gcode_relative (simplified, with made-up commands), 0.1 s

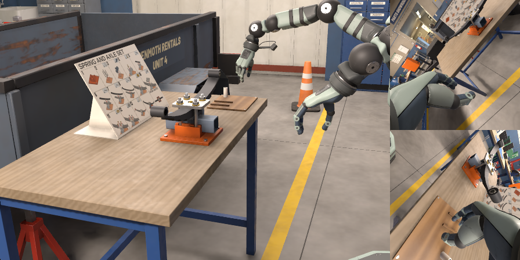R 593 -470 923, 2 -36 -93, 56 78 -29, 19, tips 12 17 104, 12 61 105, 6 37 62, -8 34 55. L 433 380 999, 0 0 -100, -97 25 0, 40, tips 37 -22 103, 17 -75 105, 6 -75 107, -11 -74 102. Base. Camera 614 1465 1388, 10 -94 -34, -100 -9 -3

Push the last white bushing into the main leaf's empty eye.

T1 G91 G1 X-2.3 Y-8.5 Z-3.2 A3.4 B-0.1 C-3.9 S19.6
T2 G91 G1 X-0.1 Y-0.5 Z0.2 A0.0 B0.0 C0.0 S39.9
